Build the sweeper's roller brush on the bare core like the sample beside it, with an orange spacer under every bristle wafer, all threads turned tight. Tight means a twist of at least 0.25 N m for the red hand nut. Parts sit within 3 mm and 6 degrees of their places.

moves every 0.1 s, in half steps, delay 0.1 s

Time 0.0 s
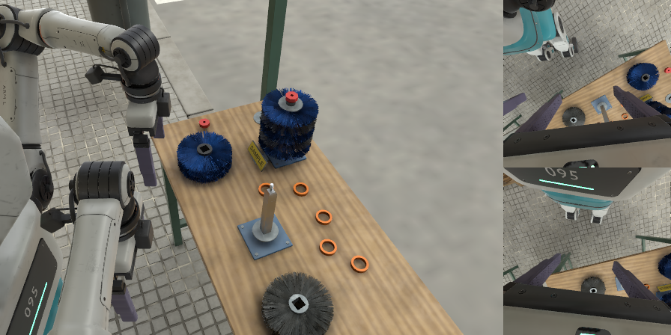C548 R460669342500600500499500600128e460614268 L461659407500600500499500600128e396607441

hold
B500500503
B500500510
B500500520
L499500501 B500500530
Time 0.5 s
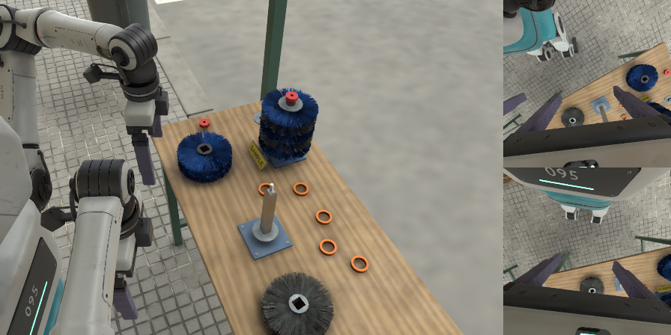C548 R460669343500600500497500600128e461614269 L459659408500600500497500600128e394607441

B500500540
R499500501 L499500501 B500500549
B500500556
B500500562
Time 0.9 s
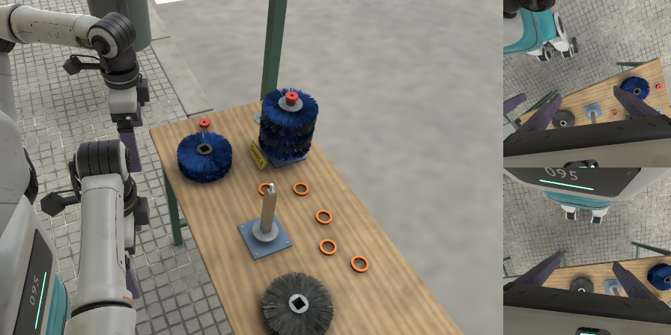C548 R457669353500600500484500599128e467614278 L447659417500600500484500599128e380607442

L498500501 B500500568
B500500573
B500500576
B500500578
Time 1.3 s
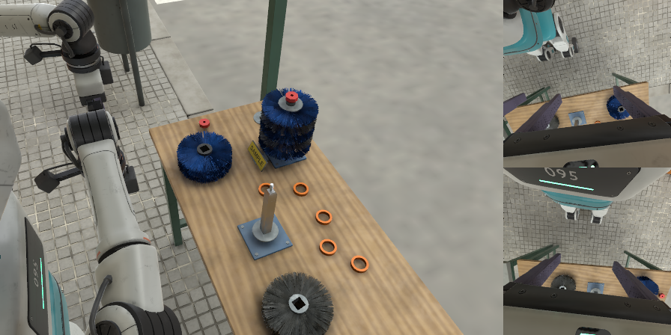C548 R449669368500600500463500593128e475614296 L426659428500600500463500593128e356607438

B500500578
B500500577
B500500575
B500500572
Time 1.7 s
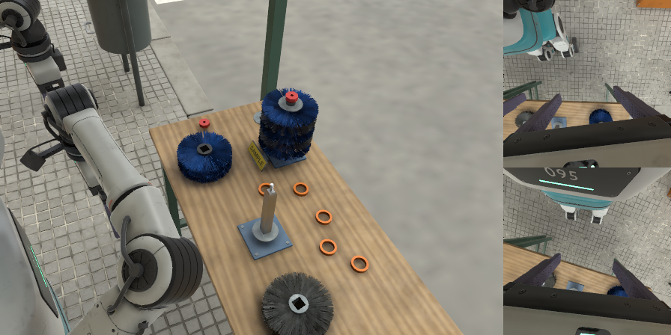C548 R437669382500600500442500581128e480614318 L400659435500600500442500581128e330607428

R500500500 B500500568
B500500562
B500500554
B500500546
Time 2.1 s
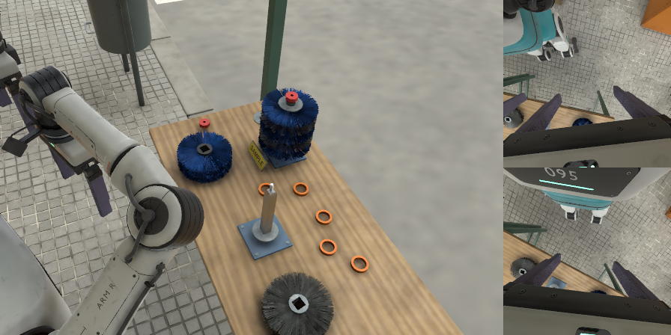C548 R425669391500600500426500568128e479614338 L378659436500600500426500568128e310607414

L502500500 B500500538
B500500529
L502500500 B500500519
R502500500 B500500509
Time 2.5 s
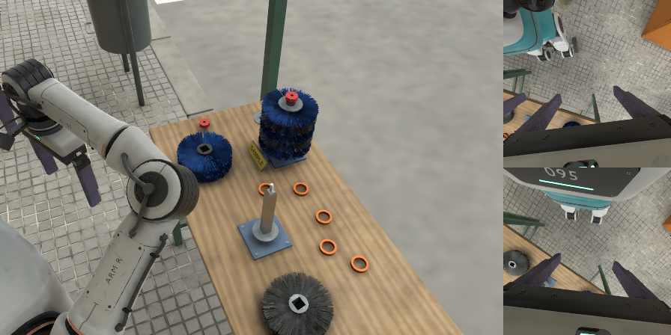C548 R418669395500600500420500559128e477614350 L366659434500600500420500559128e300607404

L502500500 B504500498
B513500486
B526499475
R506502503 L506502505 B537499464
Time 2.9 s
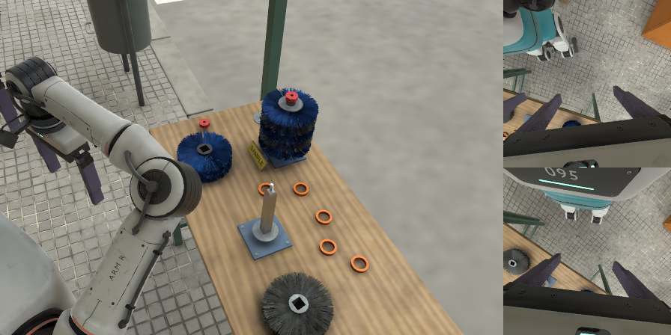C548 R421669397500600500421500561128e479614351 L370659437500600500421500561128e302607406

B547498455
B554498448
L504500500 B560497442
B563496439
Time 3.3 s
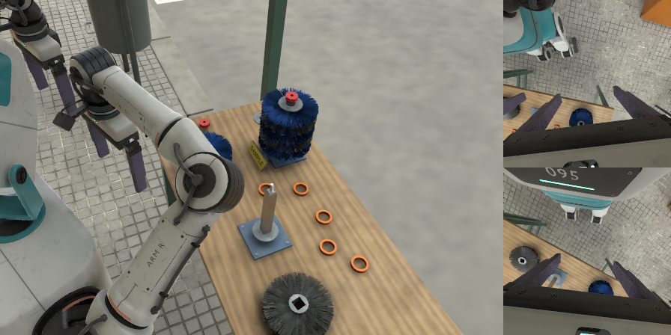C548 R445669408500600500430500572128e494614354 L401659455500600500430500572128e326607432

B563496438
B561497440
B557497444
B551497450
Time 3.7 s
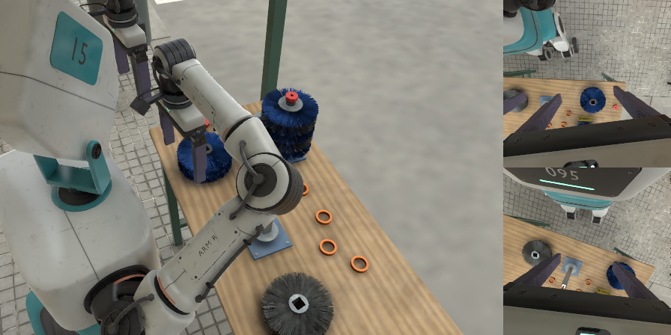C548 R478669416500600500445500584128e516614354 L444659471500600500445500584128e366607462

B542498458
B532499468
R496498499 B521499479
L494498500 B510500490
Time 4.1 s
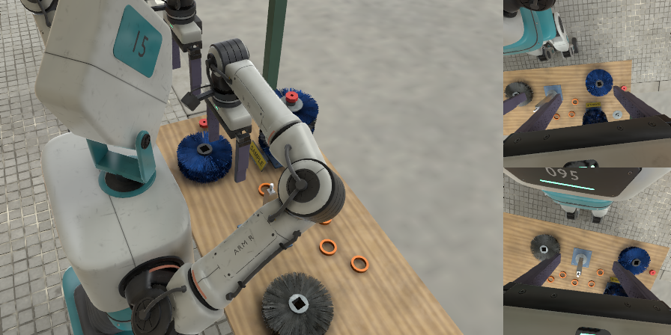C548 R500669418500600500456500590128e531614351 L472659476499600500455500590128e397607479

hold
L494500500
hold
hold
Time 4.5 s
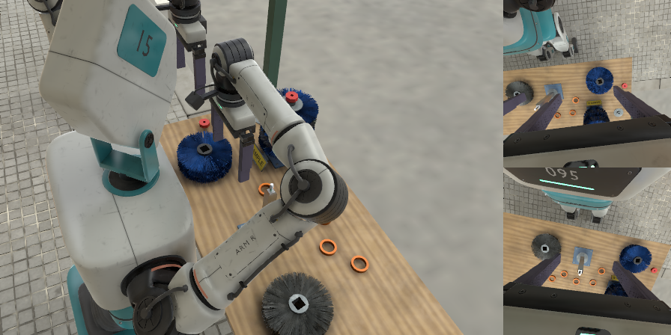C548 R500669418500600500456500590128e532614351 L473659477500600500456500590128e400607480

hold
hold
R498500501
hold
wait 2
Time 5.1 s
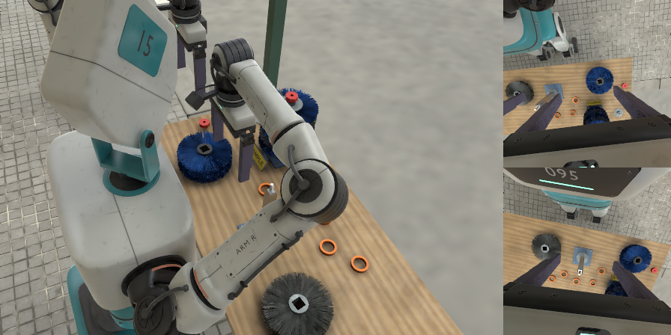C548 R501669418500600500456500590128e532614351 L474659477500600500456500590128e400607481

R500508500e500508500 L500508500e500508500
R500524500e500524500 L500524500e500524500
R500538500e500538500 L500538500e500538500
R500542500e500542500 L500542500e500542500
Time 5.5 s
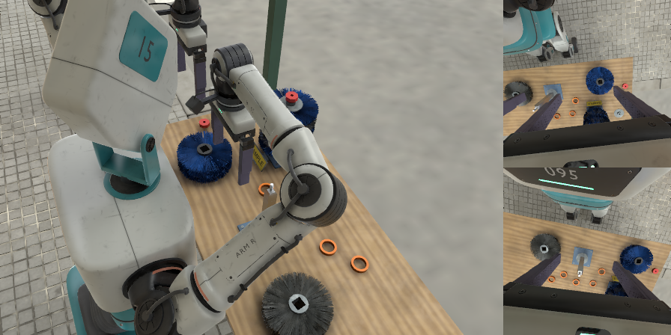C548 R501673418500600500456500590128e532617351 L474663477500600500456500590128e400609481

R500540500e500540500 L500540500e500540500
R500530500e500532500 L500530500e500532500
Re500516500 Le500516500
hold
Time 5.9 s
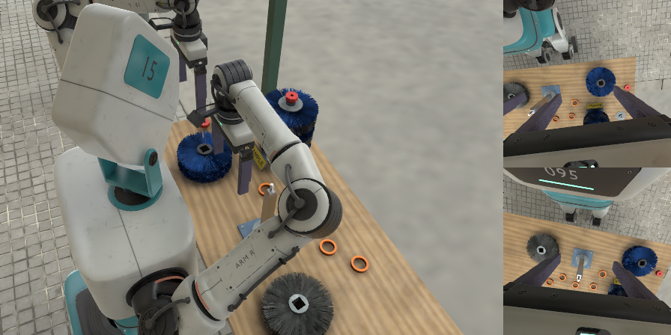C548 R501681418500600500456500590128e532625351 L474671477500600500456500590128e400618481

hold
R500502500
hold
E498500
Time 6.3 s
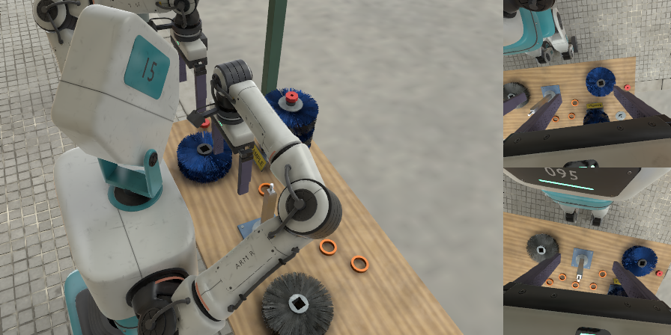C548 R501680418500600500456500590128e532625351 L474670477500600500456500590128e400618481

E482501
E454503
E428504
E418505
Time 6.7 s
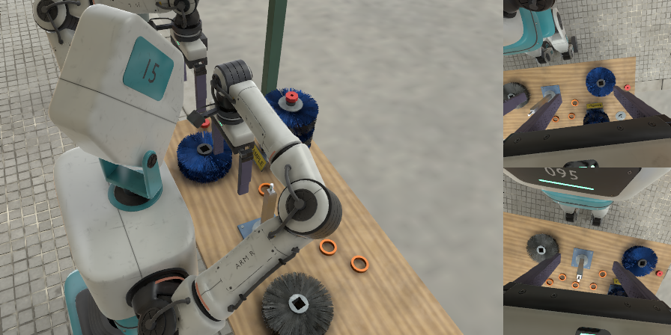C548 R501680418500600500456500590128e533626351 L474670477500600500456500590128e400618481

E431504
hold
hold
hold
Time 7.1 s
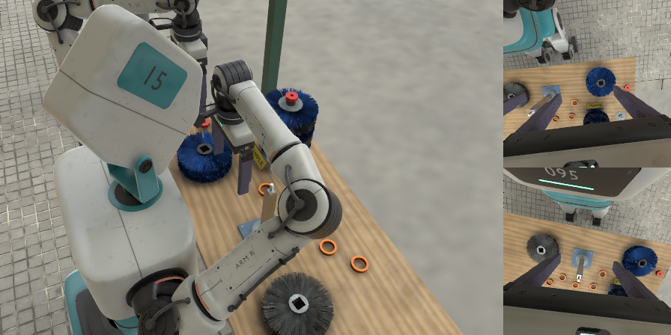C548 R501680418500600500456500590128e533626351 L474670477500600500456500590128e400618481

hold
hold
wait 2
R508514514498512504460
R516530532497524508460
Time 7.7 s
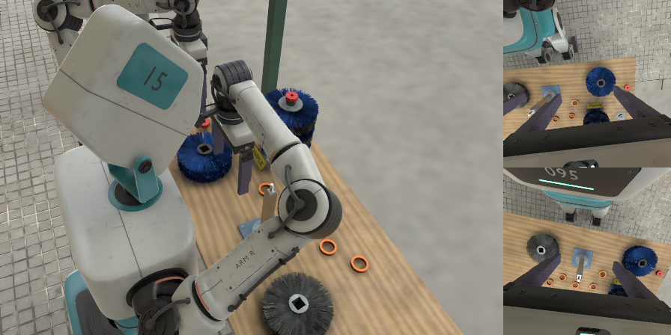C548 R501681418500600500457500590128e533626351 L474670477500600500456500590128e400618481

R527548552494538514460
R534564567495552518460
R539574576498560521472
R545576579501562524500
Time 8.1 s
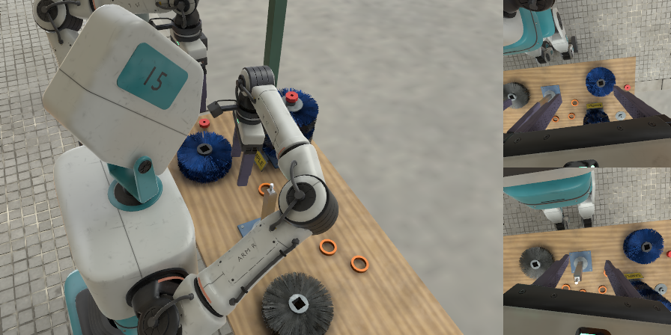C548 R507692430487599498489500599088e534633358 L474670477500600500456500590128e400618481

R552576578504564524500
R556578574506564521500e518556516
R559578568509564521500
R563576564514564520500
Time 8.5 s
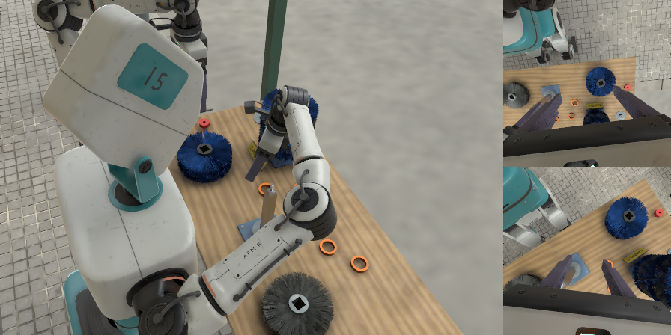C548 R518710447471595510536501593074e537646365 L474671477500600500456500590128e400618481

R571576560515564519500
R574576554517566517500
R576576552519566515500
R578578550522564512500
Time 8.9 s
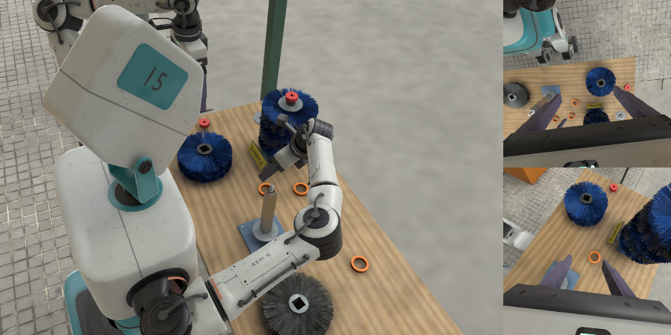C548 R534727459469588535576501565074e543659362 L474670477500600500456500590128e400619481

R579578546524564511500
R581576542524564508500e513536479
R578572539524562505500
R574564535523558503500
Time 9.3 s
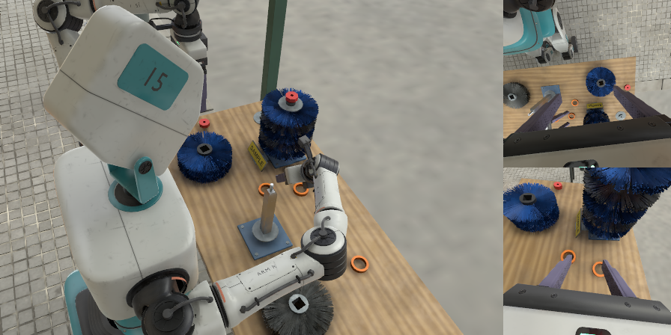C548 R551744469486579560597500522074e547670357 L474670477500600500456500590128e400619481

R554548526517544500500
R538532517513528499500
R520514509507514499500
hold
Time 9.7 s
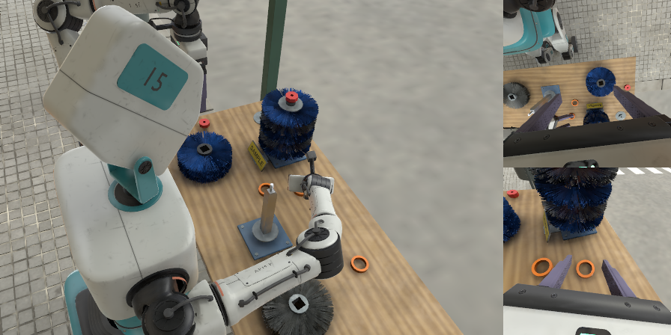C548 R562754474504571570600501494074e546673360 L474670477500600500456500590128e400619481

hold
hold
R497520503500506500500
R494538506500510500500
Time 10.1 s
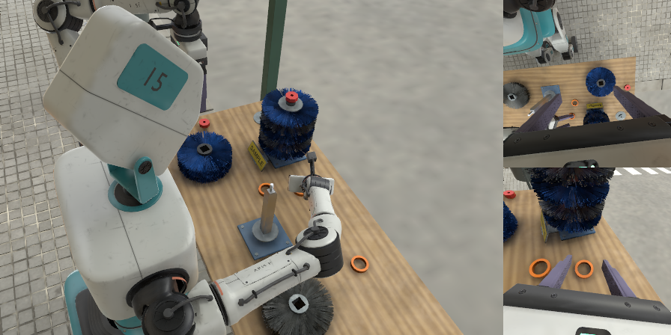C548 R562754474505571570600500492074e546673360 L474670477500600500456500590128e400619481

R494542506500508500500
R499536501
R499522499
hold
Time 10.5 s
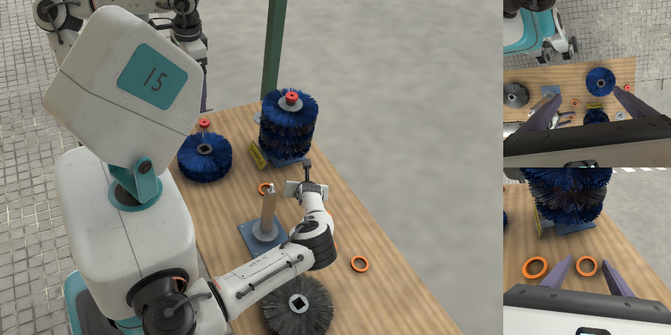C548 R561763475508571570599501488074e543675365 L474670477500600500456500590128e400619481

hold
R500500500500500500460
R500502500500500500460
R500502500500500500460
hold
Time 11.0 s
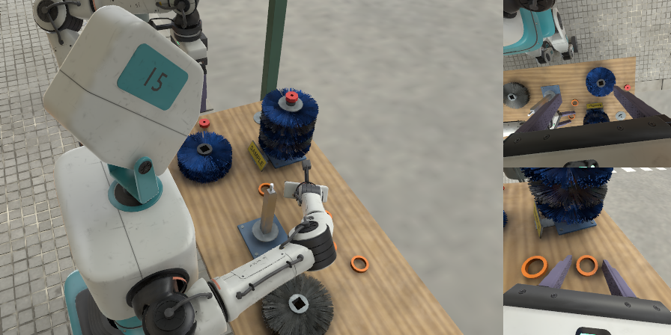C548 R561763475508571570599500488074e543676365 L474670477500600500456500590128e400619481

R500500500500500500460
R500500500500500500460
R500500500500500500490
R500500500500500500490
R500500500500500500490
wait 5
R500480500
R500456500500498500500
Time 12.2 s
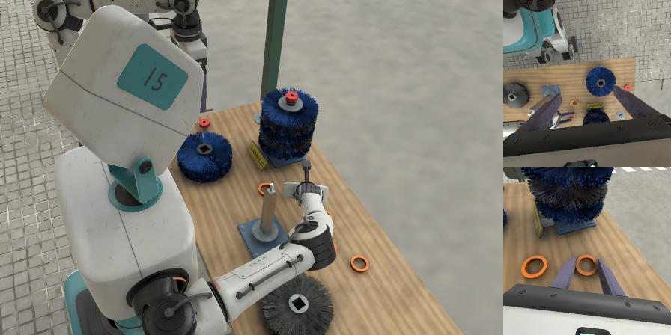C548 R561763475508571570599500488051e543676365 L474670477500600500456500590128e400619481

R496426496500494500500
R490406490500490500500
R485396478500486500500
R477394467500482500500
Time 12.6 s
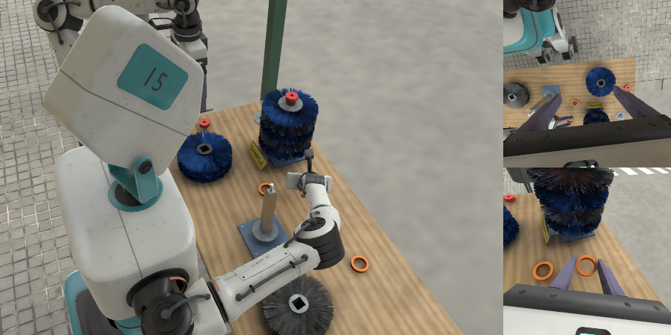C548 R560748474506571571600500492051e545666360 L474671477500600500456500590128e400619481

R469396458500480500500
R462402451499478501500
R458408444499476501500
R455412438500476503500
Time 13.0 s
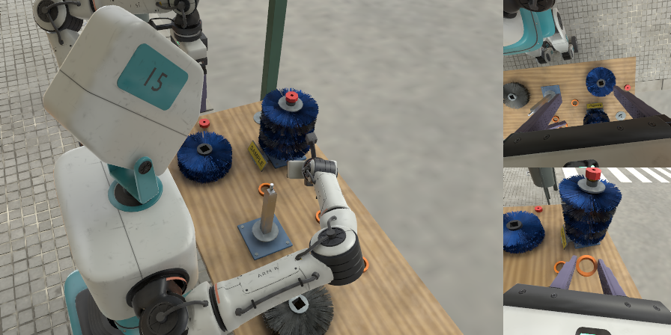C548 R554725465496571571600499506051e549655346 L474671477500600500456500590128e400619481

R451418434501476501500
R447422429500476500500
R444432424499474501500e499478429
R443442419499474501500
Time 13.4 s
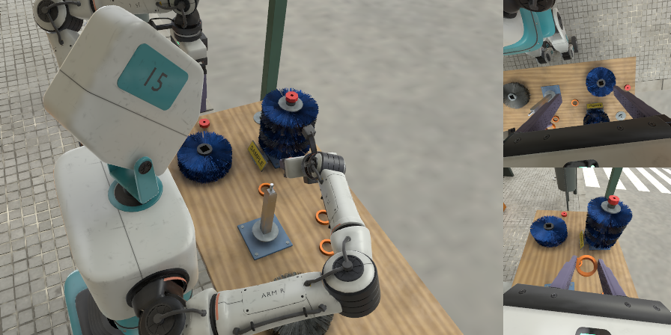C548 R543706451484570569597499523051e551649329 L474670477500600500456500590128e400619481

R443458419499476501500
R445472425499480501500
R458488444499484501500
R474506464499490501500
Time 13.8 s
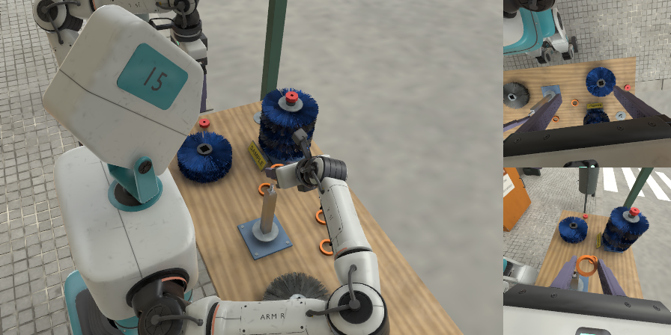C548 R531696433473571565592499539051e550646314 L474671477500600500456500590128e400618481

R488526484
R497540494
R500544500
R500538500
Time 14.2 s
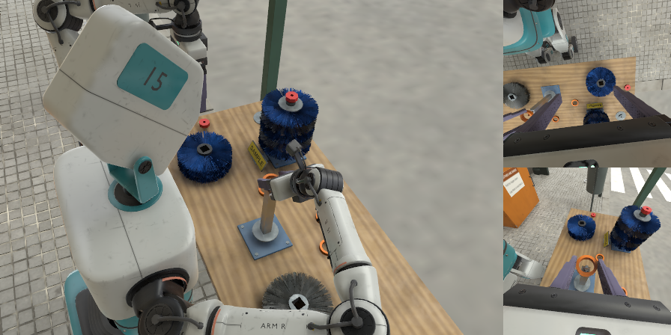C548 R527701428470571564590500543051e551649310 L474670477500600500456500590128e400618481

R500522500
hold
R500500500
hold
R500502500
R501510501500498500500
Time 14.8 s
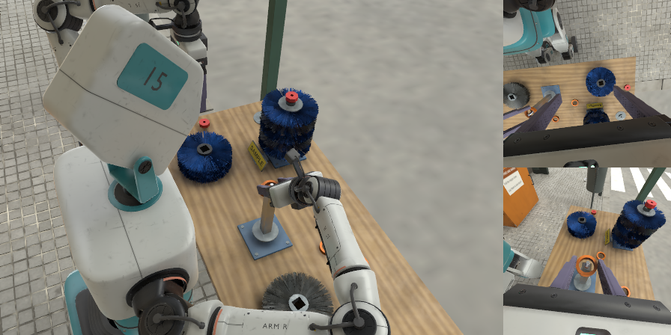C548 R527706428470571564590500543051e551651311 L474670477500600500456500590128e400618481

R501518501
R501526501
R500534500
R500550500e504514504
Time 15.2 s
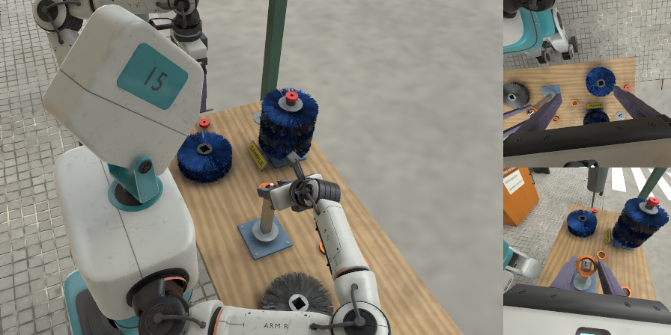C548 R528710429469571563590500544051e552653311 L474670477500600500456500590128e400618481

R500570500e507524507
R500584500e508532509
R500592500
R500594500
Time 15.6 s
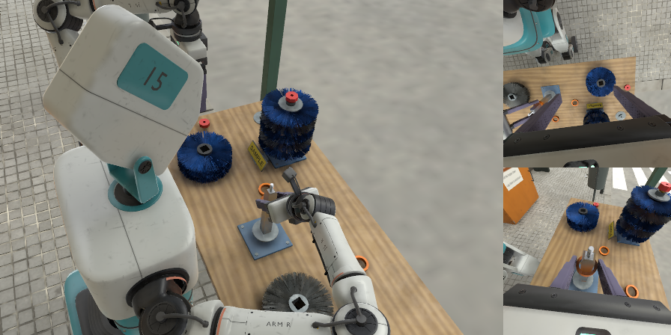C548 R527724429469571563590500544051e553659313 L474671477500600500456500590128e400619481

R500592500
R501588499
R501580499
R500560500
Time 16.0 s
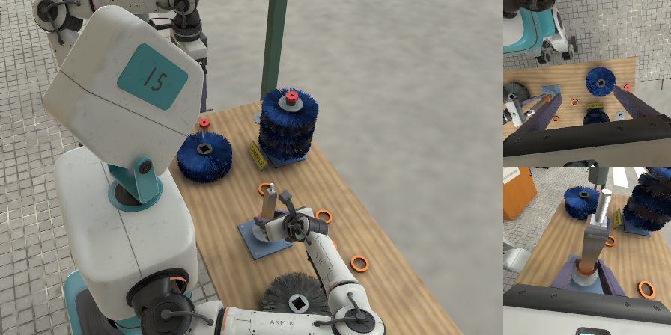C548 R528745429469571563590500544051e555669316 L474670477500600500456500590128e400619481

R500538500500502500521
R500518500
R501506499500500500500
hold
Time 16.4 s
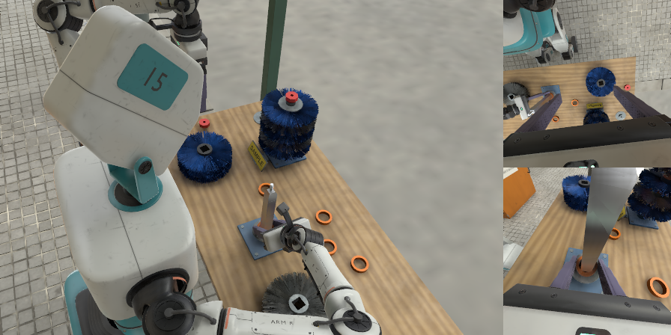C548 R527754429469571564590500544052e555675318 L474670477500600500456500590128e400619481

hold
hold
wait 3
L501502507499496499500
L504506516493488496500
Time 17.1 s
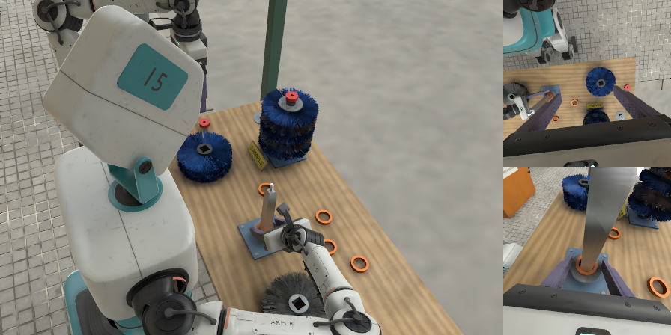C548 R528754429469571564590500544072e555675318 L474670477500600500456500590128e400619481

L502512526489478494500e491528525
L503516535485470493500e488542536
R499500501 L506524544479464492500e486552541
L506536550476458492500e486564543
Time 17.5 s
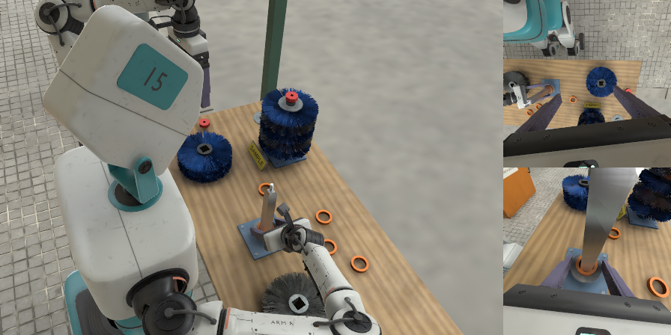C548 R528754429469571564590500544072e555675318 L474673482505600492443509582128e398624486

L504548554472452494500e485576545
L504560557468448498500e487588545
L504572554465446503500e492594541
L504586548463446507500e495598535
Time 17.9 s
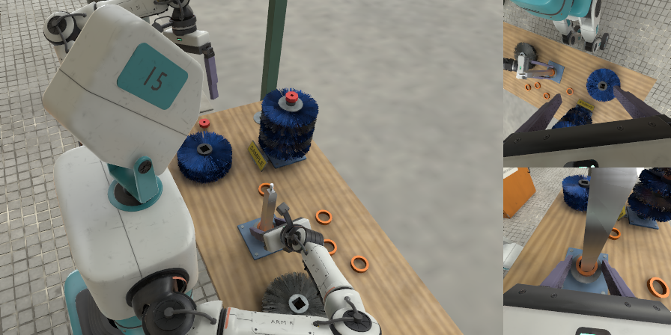C548 R527754429469571564590500544072e555675318 L475683494515595474419527552128e395641496

L506596538463446510500e498602530
L506604527461450515500e502604523
L507606513461454517500e505600517
L507604502464460520500e511596509
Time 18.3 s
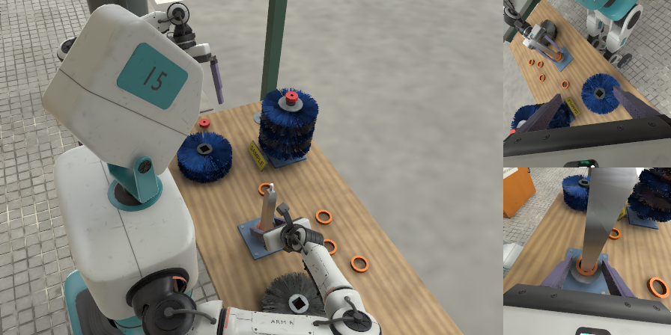C548 R527754429469571564590500544072e555675318 L477704502523586454405529507128e395664503

L510596493468466519500e510586502
L507588487473470520500e511576497
L506576483477476519500e513564496
L506558483481484515500e509544495
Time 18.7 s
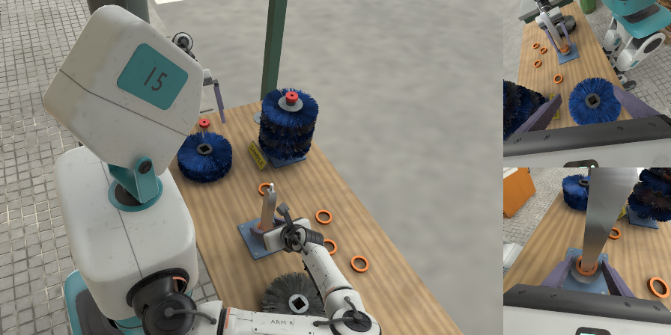C548 R527754429469571564590500544072e555675318 L478726501525575440404511474128e397684503

L505542487487490510500e507530496
L503522492494494506500e502518496
hold
L500500500500500500500
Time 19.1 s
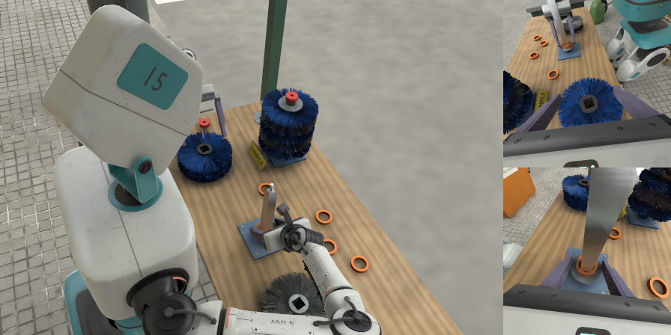C548 R527754429469571564590500544072e555675318 L479735498525571434407500464128e399692502

hold
hold
R509488483 L500512500500500500460
R518474461 L500524500500500500460
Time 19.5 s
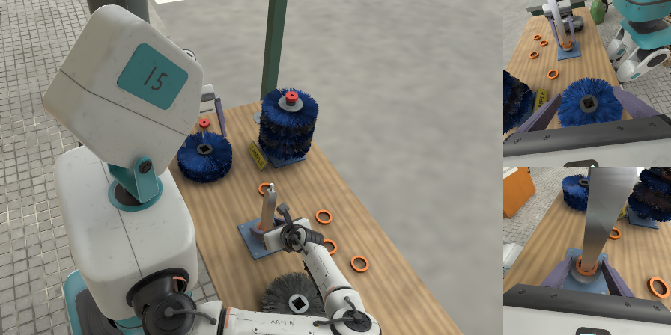C548 R527754429469571564590500544072e555675318 L479735498525571434407500464128e399692502

R529462434 L501528501500500500460
R536458410e479486402 L501528501e506508500
R538466395e466490389 L500530500501500499460e499512496
R536476386e456500387 L500530500501500499460e502516496
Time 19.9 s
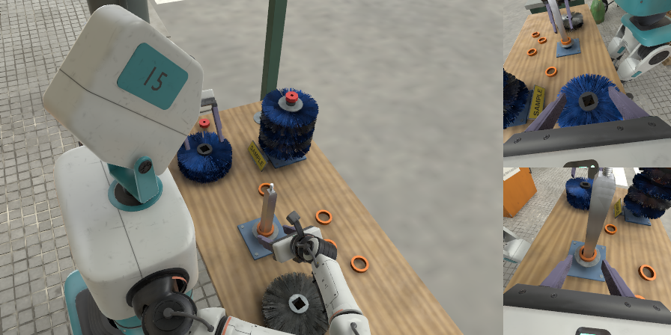C548 R534747415469571564590500543072e552672302 L479741498525570434407500464094e400694502

R534484382 L500522500501500501460e503512497
R533490381500498500503 L501508501501500501460e503502500
R530496383 L500502500500500500490
R527500392 L500502500500500500490
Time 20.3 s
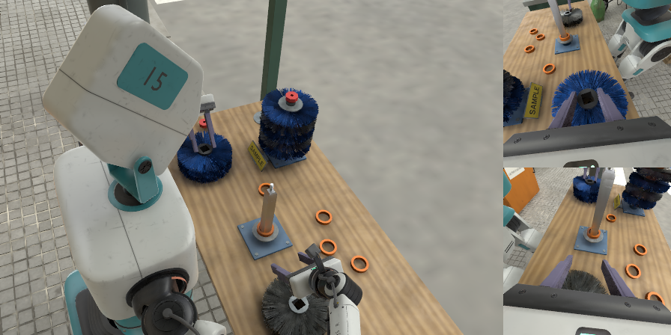C548 R541742389470570564590499543072e541673277 L480745498525571434407500464050e400696501

R521500417 L500502500500500500490
R514500445
R508502473
R503502492
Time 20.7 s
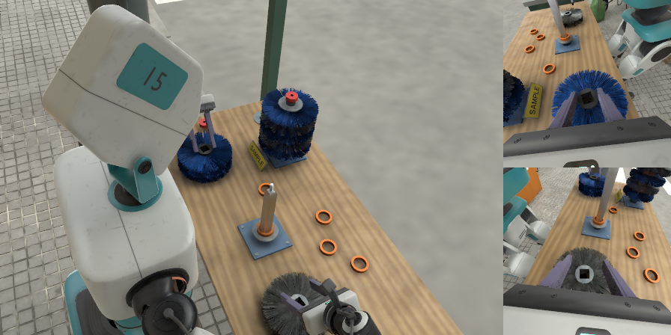C548 R546742371469570564590499544075e530674265 L479745499525571434407500464050e400696501

hold
hold
hold
hold
L500480500
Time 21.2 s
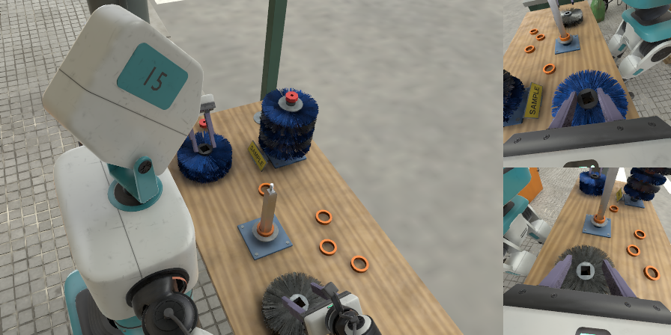C548 R546742370469570564590500544075e529674265 L479745499525571434407500464050e400696501

L501454499
L506424492500502500500
L513406479
L527402461500504500500
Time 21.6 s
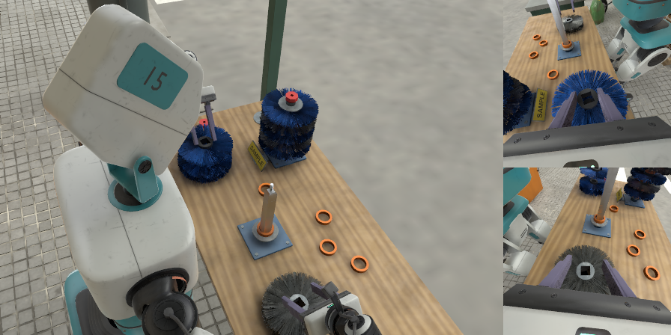C548 R546742370469571564590500544075e529674265 L481733497525571434406500465050e400693502

L538406442500506500500
L547416428499506499500
L554424421499506499500
L557430415497506500500e572508512
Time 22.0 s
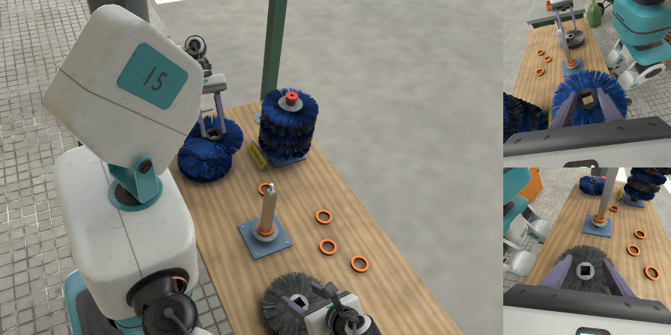C548 R546742370469571564590500544075e529674265 L489714484522572434405500469050e407692505

L559434414497504500500
L560436413497504497500
L562440411499506499500e588492502
L560442410499506499500e592480498
